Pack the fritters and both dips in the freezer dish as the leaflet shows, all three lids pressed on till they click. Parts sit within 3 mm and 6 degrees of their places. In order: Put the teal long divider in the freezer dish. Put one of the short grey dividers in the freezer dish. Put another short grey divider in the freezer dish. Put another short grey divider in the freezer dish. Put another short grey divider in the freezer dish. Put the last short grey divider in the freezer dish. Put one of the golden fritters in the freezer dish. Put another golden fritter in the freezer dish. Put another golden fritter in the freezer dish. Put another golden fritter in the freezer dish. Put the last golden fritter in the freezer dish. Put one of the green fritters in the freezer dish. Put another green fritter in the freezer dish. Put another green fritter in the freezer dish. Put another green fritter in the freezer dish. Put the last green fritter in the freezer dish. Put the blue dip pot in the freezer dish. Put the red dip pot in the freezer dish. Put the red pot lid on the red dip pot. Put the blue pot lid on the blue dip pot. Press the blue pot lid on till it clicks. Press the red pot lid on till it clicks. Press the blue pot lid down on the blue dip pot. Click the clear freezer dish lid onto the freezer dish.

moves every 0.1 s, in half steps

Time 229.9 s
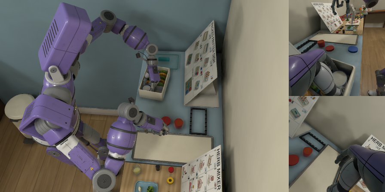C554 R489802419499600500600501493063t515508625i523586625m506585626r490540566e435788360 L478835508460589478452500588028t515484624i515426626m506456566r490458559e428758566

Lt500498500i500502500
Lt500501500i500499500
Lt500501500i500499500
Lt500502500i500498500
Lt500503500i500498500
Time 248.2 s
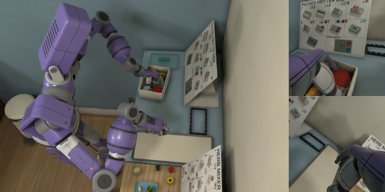C554 R489802419499600500600501493063t515508625i523586625m506585626r490540566e436787359 L492833506523589460413500451035t516488624i516420626m506456569r490459561e419761570

Lt498505500i499494500
L499502501
Lt498505499
Li499494499
Lt497505499
Lt497505500
Li498494500
L500500503t496505500
L500488503t496506500
L500472503
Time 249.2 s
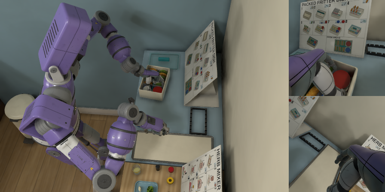C554 R489802419499600500600501493063t515508625i523586625m506585626r490540566e436787359 L492832506523589460413500451044t514493624i514413625m506456569r490459561e419761570

L500448500t500499500i501502500m500500501r500500501e494472508
L500438500t502496500i501504500m500500503r500501502
L500454500t502495500m500500504r500501503
Lr500501503
Li500501500m500500502
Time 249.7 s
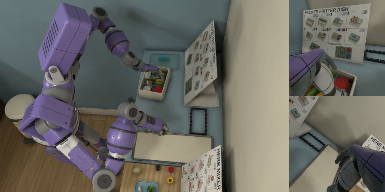C554 R489802419499600500600501493063t515508625i523586625m506585626r490540566e436787359 L492822506523589460413500451039t515491624i515416625m506456572r490460564e417756572

Lm500500502r500500502
L497500494500504500500t500503500i500497500
L486500470500522500500t500504500i500496500
L474500445500544500500
L467504429500556500500
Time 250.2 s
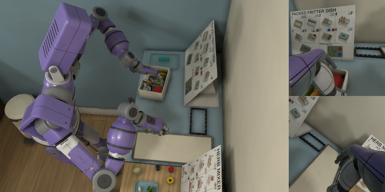C554 R489802419499600500600501493063t515508625i523586625m506585626r490540566e436787359 L488822499514589456405500470044t515493624i515413625m506456574r490460566e417756572

L465506426500558500500
L465510426499558501500
L465512426499558501500
L466514428500558500500e537506485
L468516427500554500500
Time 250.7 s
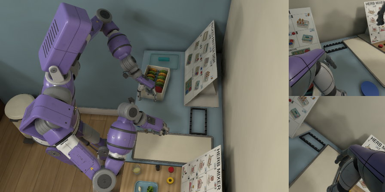C554 R489802419499600500600501493063t515508625i523586625m506585626r490540566e436787359 L478825480491589455402500521044t515493624i515413625m506456574r490460566e422758569

L463522422500542500500
L459530421500528500500
L461538425500514500500
L466538434
L480524461
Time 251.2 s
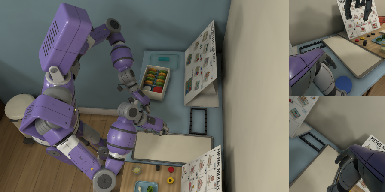C554 R489802419499600500600501493063t515508625i523586625m506585626r490540566e436787359 L468833461483589458408500538044t515493624i515413625m506456574r490460566e433768561

L492510486
hold
hold
L501522501
L501544501
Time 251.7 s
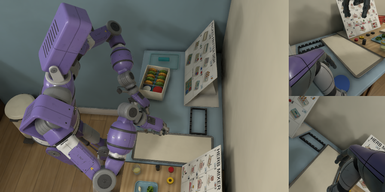C554 R489802419499600500600501493063t515508625i523586625m506585626r490540566e436787359 L468837460483589458407500538044t515493624i515413625m506456574r490460566e433771560

L500552500501500501500
L500542500e503516489
L500526500
hold
hold
Lt500496500i500504500
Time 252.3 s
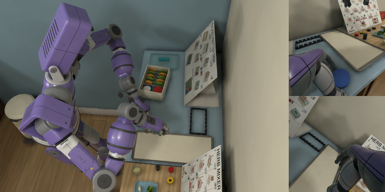C554 R489802419499600500600501493063t515508625i523586625m506585626r490540566e436787359 L468844460482589458407500538044t515493624i515412625m506456574r490460566e434774557

Lt500493500i500506500
hold
Lt500495500i500505500
Lt500496500i500505500
Lt500496500i500505500
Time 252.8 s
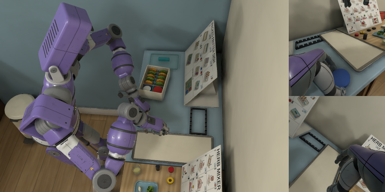C554 R489802419499600500600501493063t515508625i523586625m506585626r490540566e436787359 L468844460483589458407500538033t515486624i515420625m506456574r490460566e433774558

Li500505500
Lt500499500i500502500
Lt500497500i501504500m500500498r500500498
Lm500500497r500500497
Lt500496500i500505500m500500497
Lm500500497r500500497
hold
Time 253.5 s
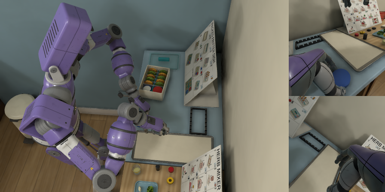C554 R489802419499600500600501493063t515508625i523586625m506585626r490540566e436787359 L468844460483589458407500538032t515485624i515421626m506456570r490460562e433774558

hold
L500498500
L500482503
L502464509500504500500t500495500m500500499r500499499
L509452533500516500500
L513452556500526500500
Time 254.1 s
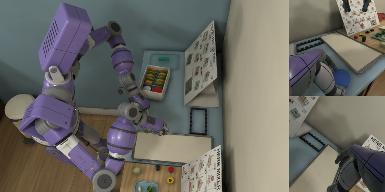C554 R489802419499600500600501493063t515508625i523586625m506585626r490540566e436787359 L468838463481589459409499542032t515485624i515421626m506456569r490459561e433769560

L516458561500526500500
L515468552500522500500
L511476544499520501500e505432509
L514478544500518500500e504438507
L517476547500518500500e490462509
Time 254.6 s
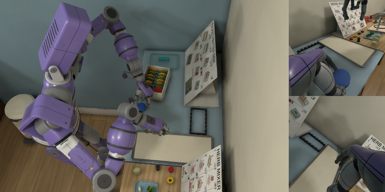C554 R489802419499600500600501493063t515508625i523586625m506585626r490540566e436787359 L472829477473589464419500559031t515485625i515421626m506456569r490459560e433750565

L514478550500520500500e474490516
L513474553500522500500e465504518
L512476557501524501500
L517470571499530501500
L521470587499536501500
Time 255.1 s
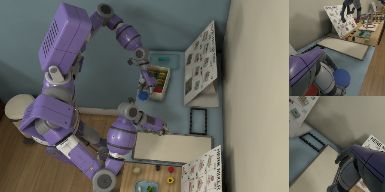C554 R489802419499600500600501493063t515508625i523586625m506585626r490540566e436787359 L475823492466589470433500574031t515485625i515421626m506456569r490459560e426749569

L522478594499538501500
L521488587500534500500
L513496556500522500500
hold
hold
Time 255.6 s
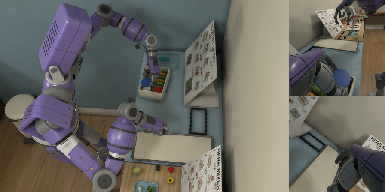C554 R489802419499600500600501493063t515508625i523586625m506585626r490540566e436787359 L479820509461589477451501587031t515485625i515421626m506456569r490459560e426750569

hold
L500522500501502504500
L503542500
L503554500e523514487
L501550499
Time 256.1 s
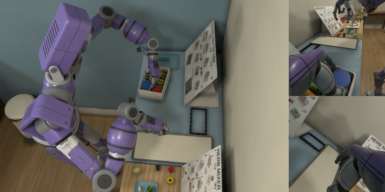C554 R489802419499600500600501493063t515508625i523586625m506585626r490540566e436787359 L479826509458588478452499588031t515485625i515421626m506456569r490459560e429752567

L500542500500500500500
L497532500
L500518500
L500506500t500497500i501504500
Lt500499500i500501500
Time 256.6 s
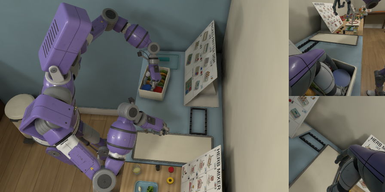C554 R489802419499600500600501493063t515508625i523586625m506585626r490540566e436787359 L479833509458588478452499588032t515485625i515421626m506456569r490459560e431755565

Lt500501500i500499500
Lt500501500i500499500
Lt500502500i500498500
Lt500503500i500497500
Lt500504500i500496500
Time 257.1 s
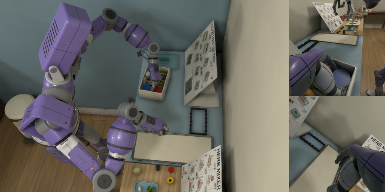C554 R489802419499600500600501493063t515508625i523586625m506585626r490540566e436787359 L479833509458588478452499588034t516487625i515419626m506456569r490459560e431755565

Lt499504500
Li499497500
Lt498504500i499497500
hold
Lt498504500i499496500
hold
Lt498504499
L501500501t497505499
L501486501i499496499
L503470500i499496499
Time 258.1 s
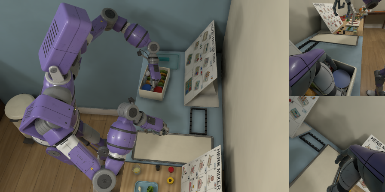C554 R489802419499600500600501493063t515508625i523586625m506585626r490540566e436787359 L479831510458588478452499588041t514492624i514415625m506456569r490459560e431754566

L501448499t499502500
L499440499t501498500i500502500m500500501r500500501
L499456499i501503501m500500503r500501503
L500482500t501497501m500500504r500501504
Lm500500504r500501504
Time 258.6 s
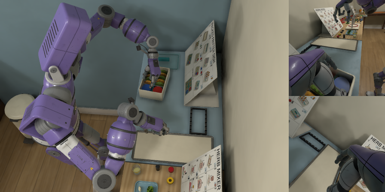C554 R489802419499600500600501493063t515508625i523586625m506585626r490540566e436787359 L479822509458588478452499588039t515490624i515416626m506456572r490460564e428751568

Lt500499500
Lt500499500i500501500
L496502498503500494500t500494500i500507500
L494502497509500486500t500489500i500510500
L493504495514500476500t500489500i500511500
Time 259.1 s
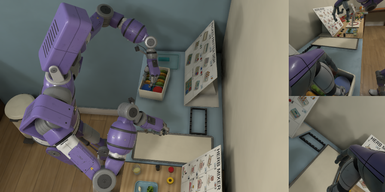C554 R489802419499600500600501493063t515508625i523586625m506585626r490540566e436787359 L479822509464591482452499588026t515482625i515424626m506456574r490460566e426750569

L490506495515500469500t500490500i500513500
L489506494517500465500t500490500i500507500
L489506494517500465500t500498500i500505499
L489508494515500469500t501496499i501508498m500500499r500500499
L490510495514500474500t500498500i500503500m500500501r500500501
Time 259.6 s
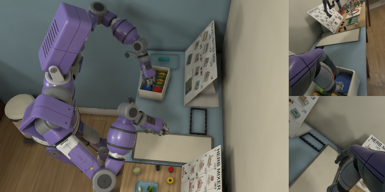C554 R489802419499600500600501493063t515508625i523586625m506585626r490540566e436787359 L477824508492600496452500588010t515472624i516438625m506456573r490460565e417748572

L494512497511500479500t500498500i500501500m500500501r499500500
L497514497508500488500t500496499i500502499m500500498r500499498
L497522497503500494500t500499500i500501500m499500500r500499500
L499530499t500499500i500499500m500500501r500500501
L499534501e514502495
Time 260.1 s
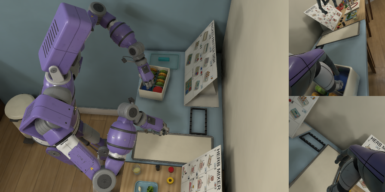C554 R489802419499600500600501493063t515508625i523586625m506585626r490540566e436787359 L477830508500600500452500588007t515470624i516438625m506456574r490460566e416749573

L499532501
L501526501
L499530501i499498501
Lt500495499i500501500m500500498r500500498
Lm500500497r500500497
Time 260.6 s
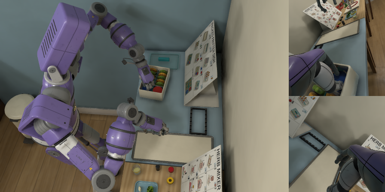C554 R488802419499600500600501493063t515508625i523586625m506585626r490540566e435787359 L477832507500600500452500587008t516471624i516439624m506456573r490460565e418749572

L498530504m500500497r500500497
Lm500500497r500500497
hold
Lm500500497r500499498
L498528504
L497518503
L497508503t499495499
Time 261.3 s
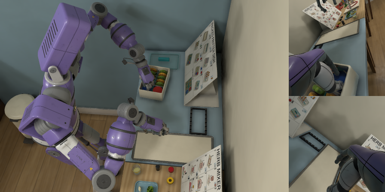C554 R488802419499600500600501493063t515508625i523586625m506585626r490540566e435787359 L477832508500600500452500588008t516471624i516439624m507456568r490459560e418749572

L499496501t499496499i499499500m500500501r500500501
L503488500t499499500i499498501m500500502r500501504
L520480495t500503501i499497501m500499504r500501505
L537482490
L556492487i500499500m499500502r500500502
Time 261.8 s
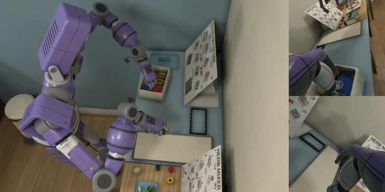C554 R489801419500600500600500493063t515508625i523586625m506585626r490540566e436787359 L482829506500600500452500588010t515470624i515435626m507455572r490460565e420749571

L564498484t500501500m499500502
L554508488
L541514489m500500501
L521522494m500501501e527504486
L509526498
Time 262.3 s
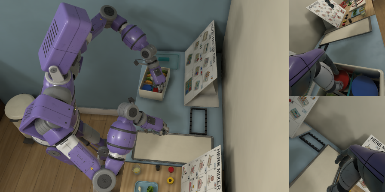C554 R489802419499600500600501493063t515508625i523586625m506585626r490540566e436787359 L493832504500600500452500588010t515471624i515435625m506456574r490460566e431751566

L501526501
L497530503
L498530504
Li499498501
Lt500496500i500501500m500500499
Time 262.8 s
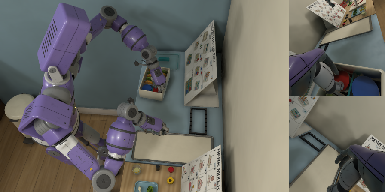C554 R488802419499600500600501493063t515508625i523586625m506585626r490540566e435787359 L493832503500600500452500588011t516473624i516438625m506457574r490460566e432751566

Lt500495499i500502499m500500497r500500498
Lr500500497
Lm500500497r500500497
L496528504i500501500m500500497r500500497
L497518503
L497508503
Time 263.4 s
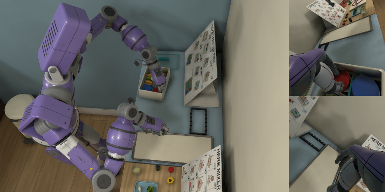C554 R488802419499600500600501493063t515508625i523586625m506585626r490540566e436787359 L493832503500600500452500588011t517473624i516437624m506456569r490460562e432751566

L499496501
L499486501
L499470499t499500500i499499500r500499500
L499462499t499504501i499495501m500500502r500500505
L500454500
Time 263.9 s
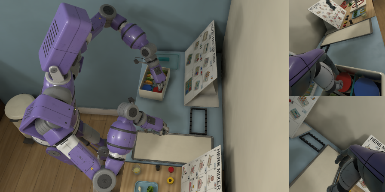C554 R489801419500600500600500493063t515508625i523586625m506585626r490540566e436787359 L493827503500600500452500588009t515470624i515436625m506457569r490459563e430749567

L499456501m500500502
L500470500m500500502
Lm500500502
Lm500500502
Lm500500502
hold
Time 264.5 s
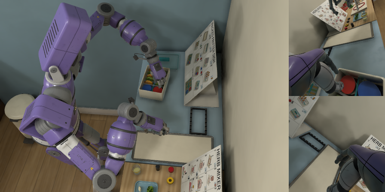C554 R489801419499600500600501493063t515508625i523586625m506585626r490540566e436787359 L493821504500600500452500588013t515473624i515433625m506457574r490460566e428747568

hold
L474506507t500499500
L451512515t500495499i500504499m500500499r500500498
L438516519t500498500i500502500m500500501r500501500
L440516517t500498500m500499500r500500501
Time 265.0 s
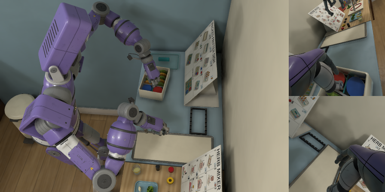C554 R489801419499600500600501493063t515508625i523586625m506585626r490540566e436787359 L485822506500600500452500588009t515470624i515435625m506457574r490460565e422748571

L451520515t500497500i500502500m500500498r500500499
L464526511t501500500i500501500m500499500r500499500
L480534508t500497499i500504499m500500499r500500499
L493536501t500502500i500501500m500500502r500500501
L500532500
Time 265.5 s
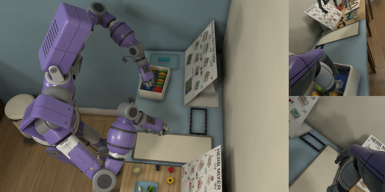C554 R489802419499600500600501493063t515508625i523586625m506585626r490540566e436787359 L477829509500600500452500588006t515468624i515438625m506456573r490460565e416749573

L500522500i500499501
L499512499
L496504496
L494506497
L494506497i500498500
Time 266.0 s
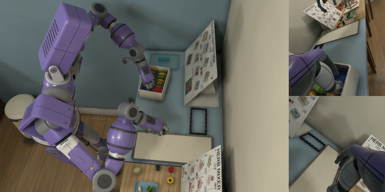C554 R489802419499600500600501493063t515508625i523586625m506585626r490540566e436787359 L477832508500600500452500588008t515471624i515438625m506457575r490460566e417750572

hold
L496504498t500499500i499498500
L497498500
L497490500t500499501i499498501
L500478500
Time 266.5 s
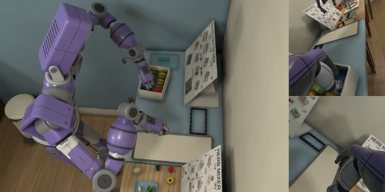C554 R489802419499600500600501493063t515508625i523586625m506585626r490540566e436787359 L476831508500600500452500588009t515470625i515435626m506456575r490460566e417750572

L503468503i500501500
L504456504t500501500
L504454504
L503468503
hold
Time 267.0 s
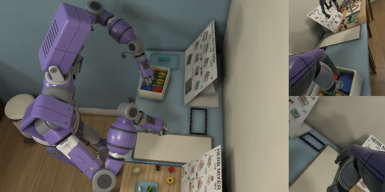C554 R489802419499600500600501493063t515508625i523586625m506585626r490540566e436787359 L477821509500600500452500588009t515470625i515437626m506456575r490460566e413747574

hold
hold
L510494505500522500500e516494496
L517490509500544500500e534494490
L525490509500556500500e549496485
L524496511500556500500
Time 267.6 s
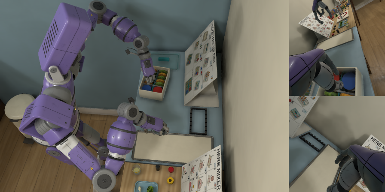C554 R489802419499600500600501493063t515508625i523586625m506585626r490540566e436787359 L480820510500600500475500597009t515471625i515437626m506456575r490460566e419747572

L526496511500556500500
L524498511500556500500
L524500511500554500500
L522500509500550500500
L515500505500532500500
